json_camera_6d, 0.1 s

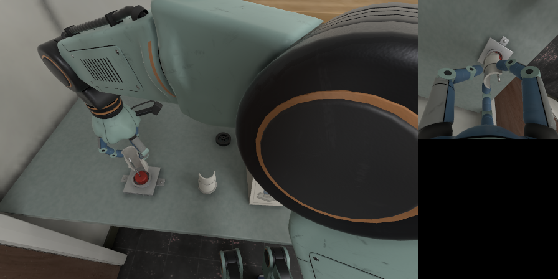R -198 28 494, 0 59 81, -10 80 -59, 36, tips 0 -20 143, 26 10 145, -27 11 145. Base. Camera 1365, 0 -60 -80
{"arm": {"position": [-0.198, 0.028, 0.494], "rotation": [0.995, 0.082, -0.057, -0.099, 0.801, -0.590], "gripper": 0.036, "thumb": [0.000, -0.020, 0.143], "index": [0.026, 0.010, 0.145], "middle": [-0.027, 0.011, 0.145]}, "base": [0.000, 0.000, 0.000]}

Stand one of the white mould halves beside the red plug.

{"arm": {"position": [-0.199, 0.038, 0.496], "rotation": [0.994, 0.084, -0.067, -0.108, 0.811, -0.575], "gripper": 0.021, "thumb": [0.000, -0.020, 0.143], "index": [0.013, 0.008, 0.142], "middle": [-0.014, 0.008, 0.142]}, "base": [0.000, 0.000, 0.000]}
